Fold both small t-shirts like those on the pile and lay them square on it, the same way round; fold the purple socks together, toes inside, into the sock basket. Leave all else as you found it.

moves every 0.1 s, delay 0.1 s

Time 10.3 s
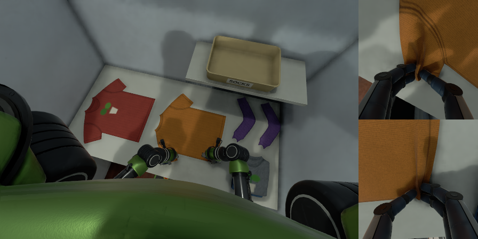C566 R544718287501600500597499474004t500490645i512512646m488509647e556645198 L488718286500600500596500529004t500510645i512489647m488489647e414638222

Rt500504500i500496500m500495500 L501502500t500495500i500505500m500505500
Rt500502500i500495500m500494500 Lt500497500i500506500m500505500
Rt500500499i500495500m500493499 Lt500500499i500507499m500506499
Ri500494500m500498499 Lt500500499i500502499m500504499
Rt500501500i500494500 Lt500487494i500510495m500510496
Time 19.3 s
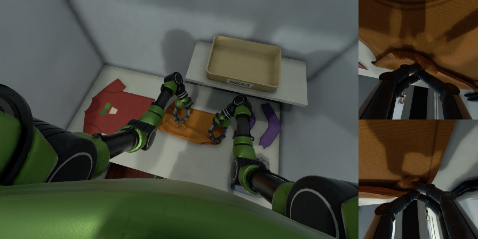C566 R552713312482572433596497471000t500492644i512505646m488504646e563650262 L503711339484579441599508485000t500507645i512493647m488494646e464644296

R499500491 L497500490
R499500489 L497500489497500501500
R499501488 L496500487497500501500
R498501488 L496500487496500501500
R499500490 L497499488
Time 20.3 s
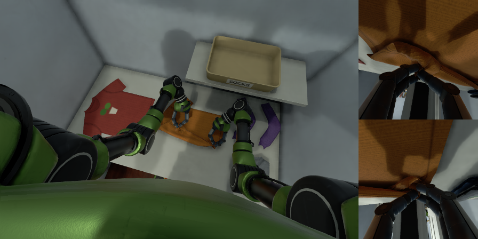C566 R552713306482572433596497471000t500492644i512504646m488504646e562652256 L501711333483574435598509484000t500507645i512493647m488494646e463646293

hold
hold
hold
R499499498
hold
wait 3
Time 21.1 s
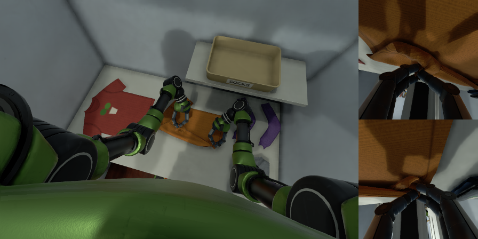C566 R552713306482572433596497471000t500492644i512505646m488504646e562652256 L501711333483574435598509484000t500507645i512493647m488494646e463646293

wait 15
R501499499
R502499498t500521488i500484492m500483491
R503498498t500504496i500501498m500500497
R503498498t500487501i500516501m500517500
R504498498t500482501i500520500m500521500
R504498498t500480502i500520501m500522501
R504498498t500490501i500511501m500511501
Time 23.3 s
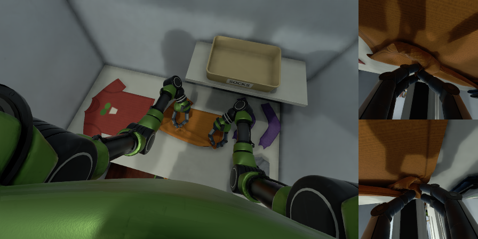C566 R553713306482572433596498471023t500479645i512519646m488519646e562652255 L501711333483574435598509484000t500507645i512493647m488494646e463646293

R504498498t500497500i500504500m500503500
R504498498t500501500
Ri500499500
R502499498
R502499499
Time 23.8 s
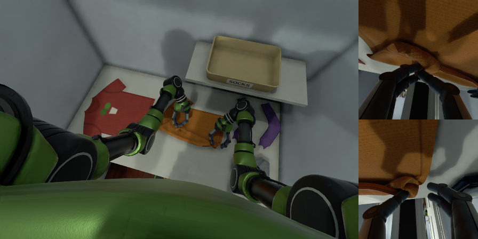C566 R555712305482572433596498471035t500473645i512525646m488526646e562652255 L501711333483574435598509484000t500507645i512493647m488494646e463646293

hold
hold
hold
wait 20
R501497500503500499500
R503494501507500498500
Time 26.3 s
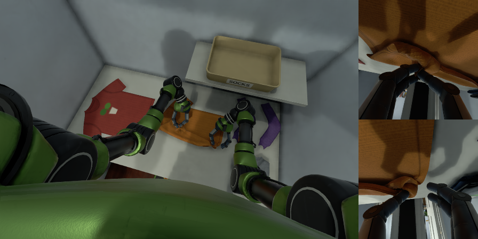C566 R555712305482572433596497471035t500474645i512525647m488525646e562652255 L501711333483574435598509484000t500507645i512493647m488494646e463646293

R505491502511500497500
R506489502513500496500
R507488502515500496500
R507488502517500495500
R506487502518499495500
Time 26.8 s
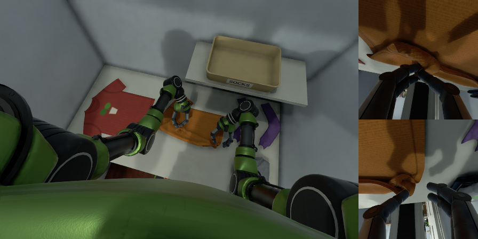C566 R557709307485583446596498471035t500474645i512525647m488525646e561653247 L501711333483574435598509484000t500507645i512493647m488494646e463646293

R505487501519499495500
R505487500519498496500
R505488499518498496500
R504489499517498496500
R503490499516499496500
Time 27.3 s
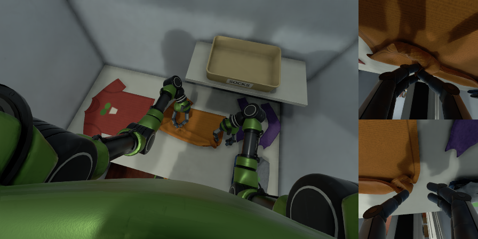C566 R560705308491594467596499472035t500474645i512525647m488525646e558654238 L501711333483574435598509484000t500507645i512493647m488494646e463646293

R502492499515499496500
R502493498512499497500
R501495498508499498500
hold
hold
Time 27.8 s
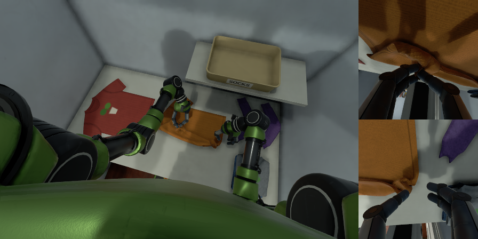C566 R561701308496599486596500474035t500474645i512525647m488525646e556653229 L501711333483574435598509484000t500507645i512493647m488494646e463646294

hold
hold
hold
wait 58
L499495499502500501500
L499490498504499501500
